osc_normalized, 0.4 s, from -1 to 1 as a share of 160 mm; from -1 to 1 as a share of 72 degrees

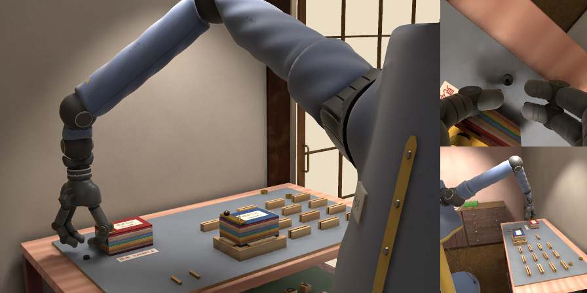R 640 -735 43, 0 0 -100, 91 -42 0, 22, tips 0 -23 158, 15 21 160, -15 21 160. Base. Camera 381 585 552, -7 -98 -20, -100 8 -2

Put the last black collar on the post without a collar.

[-0.030, 0.036, -0.150, 0.000, 0.000, 0.000, 0.72, 0.000, 0.000, 0.000, 0.000, 0.000, 0.000, 0.000, 0.000, 0.000, 0.000, 0.000, 0.000]
